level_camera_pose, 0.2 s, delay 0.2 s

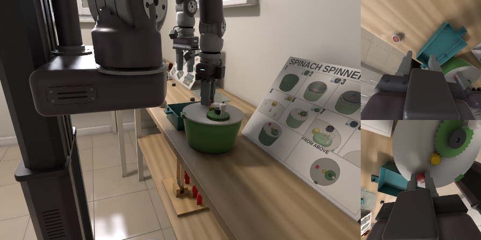R 94 235 724, 0 100 1, -53 1 -85, 23. L 22 173 946, 0 100 0, 74 0 -67, 45. Base. Camera 364, 1 39 92, 100 -2 0
R523559431500600501447501415023 L506543487500600500574500433045 B500500500

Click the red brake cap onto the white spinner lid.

R524559431500600500444501417000
